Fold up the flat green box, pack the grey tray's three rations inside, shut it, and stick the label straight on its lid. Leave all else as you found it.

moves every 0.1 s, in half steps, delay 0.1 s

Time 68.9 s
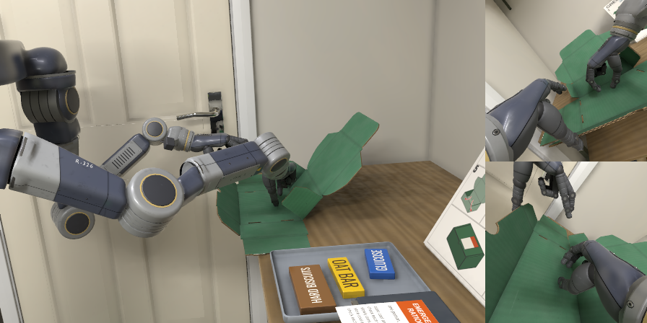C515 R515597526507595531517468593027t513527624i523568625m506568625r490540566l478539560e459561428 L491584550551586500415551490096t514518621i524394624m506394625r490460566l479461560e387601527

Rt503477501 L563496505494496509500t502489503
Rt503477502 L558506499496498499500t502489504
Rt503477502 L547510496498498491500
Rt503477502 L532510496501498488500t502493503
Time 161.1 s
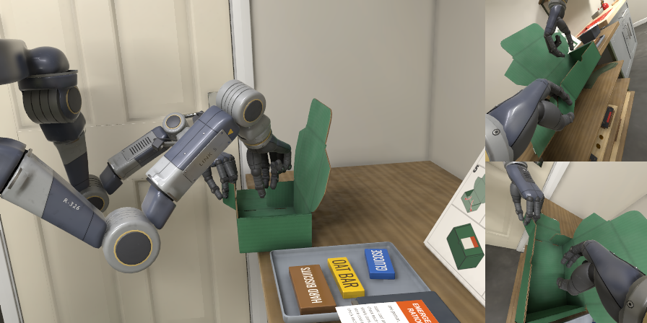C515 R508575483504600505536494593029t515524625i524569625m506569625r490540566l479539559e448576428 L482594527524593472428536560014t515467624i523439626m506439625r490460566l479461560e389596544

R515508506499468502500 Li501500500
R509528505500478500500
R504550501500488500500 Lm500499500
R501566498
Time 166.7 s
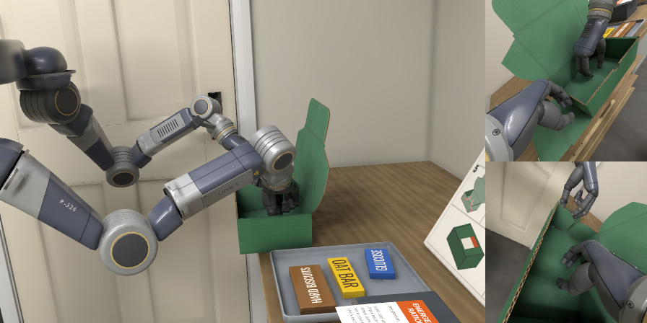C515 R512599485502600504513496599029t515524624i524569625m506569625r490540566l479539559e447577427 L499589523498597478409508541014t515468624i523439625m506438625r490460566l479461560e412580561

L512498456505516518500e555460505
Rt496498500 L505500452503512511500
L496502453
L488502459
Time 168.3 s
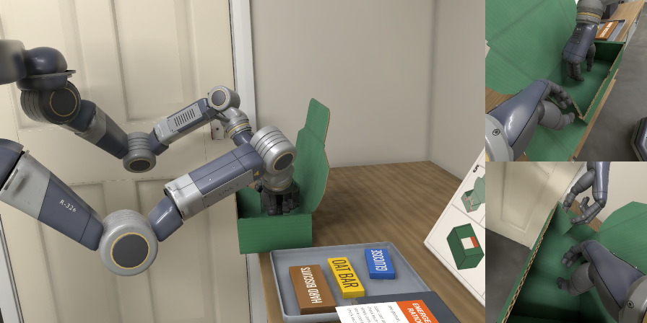C515 R512599485502600504513496599029t515525624i524569625m506569625r490540566l479539559e447577427 L500588519486597481413497549015t516468625i524438625m507439625r490460566l479461560e420574563

L495506517497488487500
L493506517496488484500
L492510521495486480500e445536489
L494514523496484478500
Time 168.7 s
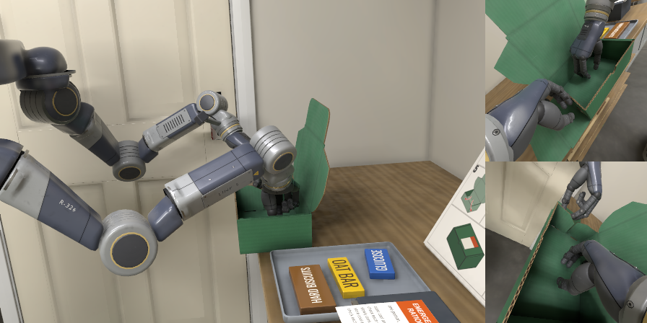C515 R512599485502600504513496599028t515525624i524569625m506569625r490540566l479539559e447577427 L499589522497597478410506542015t515468625i524438625m507439625r490460566l479461560e413579562

Rt495498500 L496510515497490487500
hold
hold
Rt496499501
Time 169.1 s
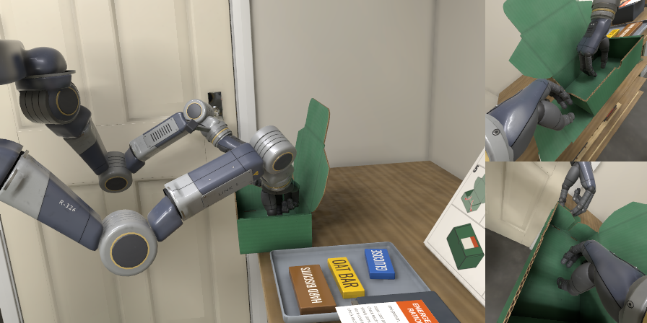C515 R512599485502600504513496599029t515525624i524569625m506569625r490540566l479539559e447577427 L498590525509597476408517535015t515468625i524438625m507439625r490460566l479461560e405585559

hold
Rt496499501
L506504500
Rt497498501 L508504500
L506504502
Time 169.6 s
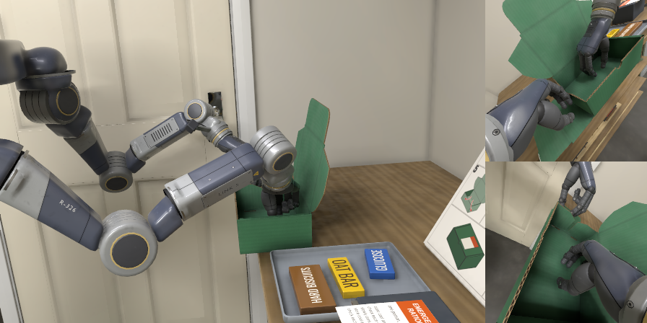C515 R512599484502600504513496599028t515525624i524569625m506569625r490540566l479539559e447577427 L498590525508597476408517535015t515468625i524438625m507439625r490460566l479461560e405585559

hold
hold
L499502502501498498500t500501500i500499500m500499500
L480502511501494488500t500509500i500491500m500490500
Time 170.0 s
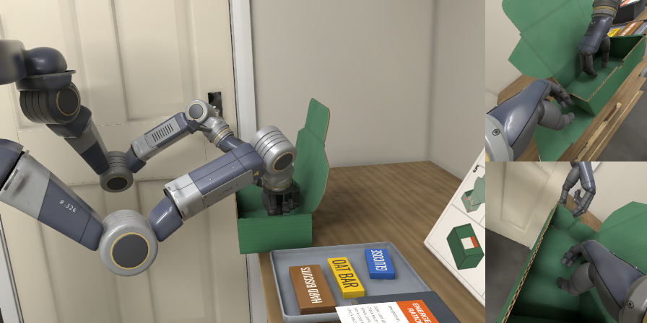C515 R512599484502600504513496599029t515525624i524569625m506569625r490540566l479539559e447577427 L498591526508597476408517535015t515468625i524438625m507439625r490460566l479461560e406585559

Rt497499501 L460502524502488476500t500517500i500483500m500482500
L450502530502486469500t500515500
L450502530502486469500
L453502529502486469500
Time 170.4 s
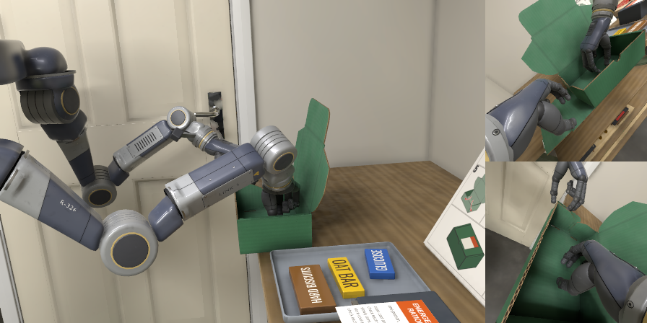C515 R512599485502600504513496599029t516525624i524569625m506569625r490540566l479539559e448577427 L491591530525594479409531529044t515482625i524423625m507423625r490460566l479461560e392594548

L455504527502486471500
L462510525502488471500
L467518524500492471500
L473528522498498470500e523490378
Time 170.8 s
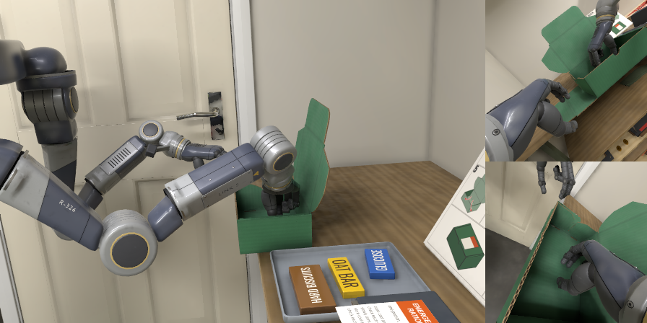C515 R512599484502600504512496599028t515525624i524569625m506569625r490540566l479539559e448577427 L482591536549586484417551520050t515486625i524421625m507421625r490460566l479461560e384602515

L479536517495502472500e512486425
L486544515493506471500e505492460
Rt497497501 L491548516492508469500e500498485
L496550515491510471500e496502507
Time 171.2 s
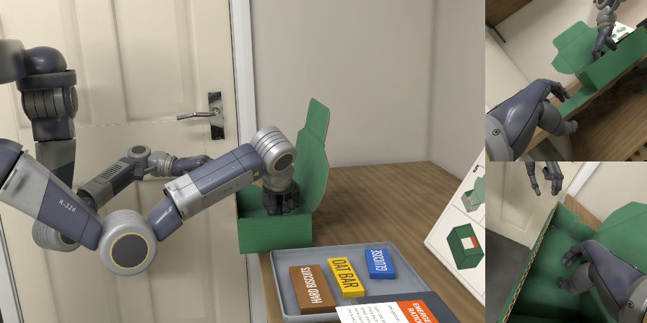C515 R512599484502600504512496599028t516526624i524569625m506569625r490540566l479539559e447577427 L477597540568571481431570518050t515486625i524421625m507421625r490460566l479461560e388600495

L501552513491510471500e492504523
L508554510491510473500e491508535
L512554508490510475500
L519556507490510475500
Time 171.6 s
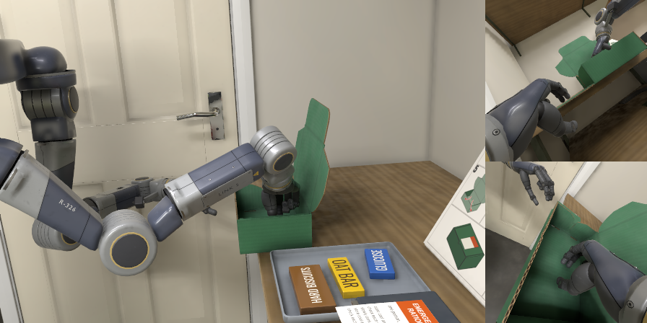C515 R512599484502600504512496599028t516525624i524569625m506569625r490540566l479539559e447577427 L477607542580552472451585517050t515486625i524421625m507421625r490460566l479461560e387601500

L523554506492510477500
Rt498497501 L515536504495504488500
hold
hold
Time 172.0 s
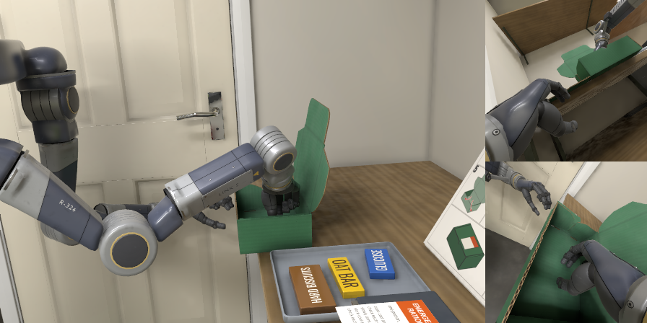C515 R512599485502600504512496599029t516525624i524569625m506569625r490540566l479539559e447577427 L480616544586537464466593514050t515486625i524421625m507421625r490460566l479461560e386602511

hold
L527502499
L550498499
L542478499501500502500
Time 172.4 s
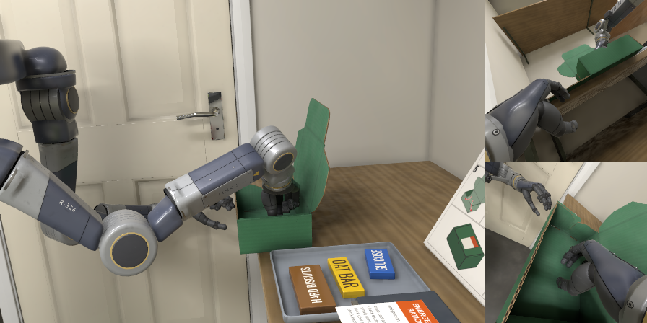C515 R512599484502600504512496599029t516525624i524569625m506569625r490540566l479539559e447577427 L482616543586537465466593514050t515486625i524421625m507421625r490460566l479461560e386602512

L525456499503500505500
L514442495505502512500
Rt498498502 L509436490506502516500m499499500
L506434487507502519500
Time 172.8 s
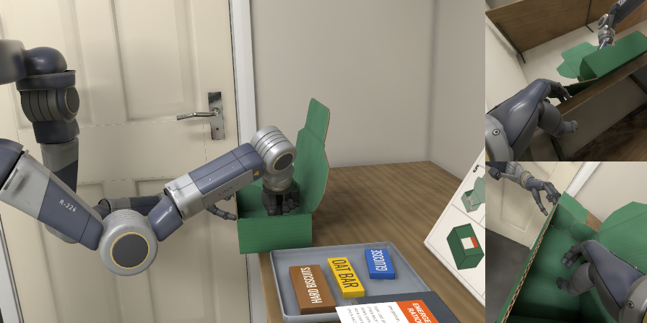C515 R512599485502600504512496599029t516525624i524569625m506569625r490540566l479539559e448577427 L488608543584542464462591517050t515486625i524421625m507421625r490460566l479461560e386602514

L507436483509506521500
Rt498498501 L509442482511512520500
L511450484511518520500i500498501
L512456485509522519500
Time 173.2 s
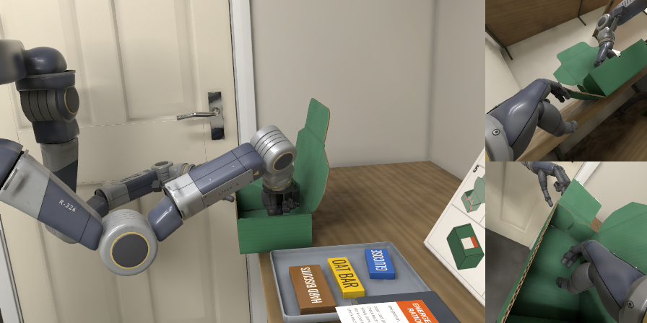C515 R512598485502600504512496599028t516525625i524569625m506569625r490540566l479539559e448577427 L489593539573558463449582527050t515486625i524422625m506420625r490460566l479461560e387602520

L512458485510526517500e513486591
Rt498497500 L513460481512528516500i500498500
L514462479512526516500
L518464472512526516500
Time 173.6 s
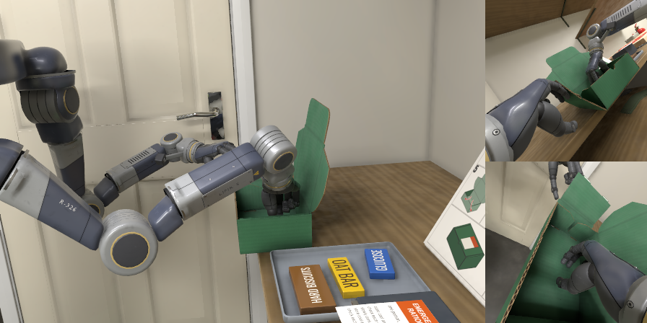C515 R512598485502600504512496599029t516525625i524569625m506569625r490540566l479539559e448577427 L491585536559568457446573541050t515486625i524421626m506420625r490460566l479461560e389599535

L519466470512528516500
L519468468515528514500
L519472468513524512500
L512482478509514506500
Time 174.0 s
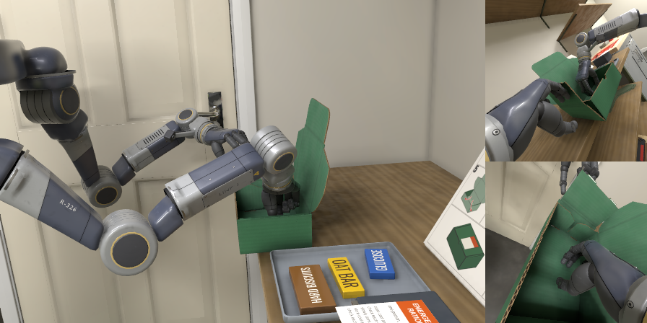C515 R512599485502600504512496599029t516525624i524569625m506569625r490540566l479539559e448577427 L493578530540579454448561560050t515486625i524421626m506420625r490460566l479461560e399591552

L506494491
Li500498499
hold
hold
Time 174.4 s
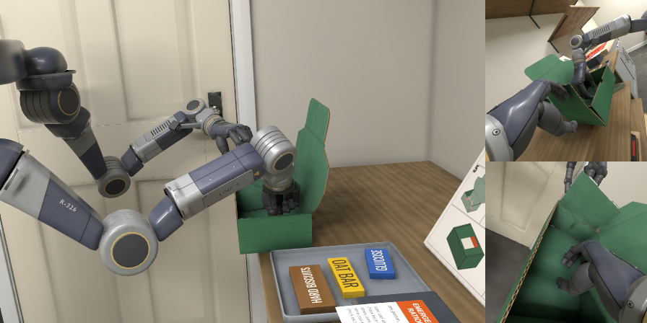C515 R512599485502600504512496599029t516525624i524569625m506569625r490540566l479539559e448577427 L495575527535582455450557565050t515486625i524421625m506420625r490460566l479461560e403587556

Rt497498501 L511500482507512506500
L520498464516524511500
L526500459520526512500i500499501
L525504461520526512500e559450526
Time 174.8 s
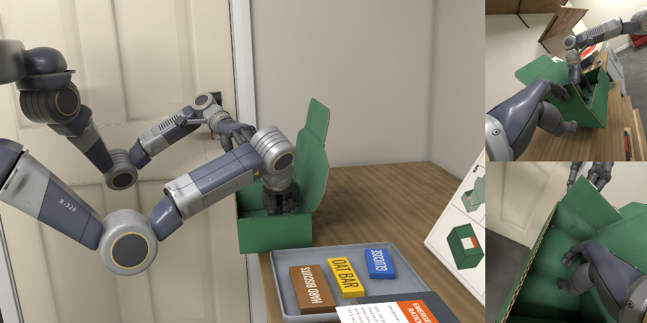C515 R512599485502600504512496599029t516525624i524569625m506569625r490540566l479539559e448577427 L497575523526587457456550574050t515486625i523421624m506420625r490460566l479461560e408583560

Rt498499501 L525510463520526510500e559450520
L523518467521526508500
L524522471521526508500i501496501
L524526473523526506500i501496500
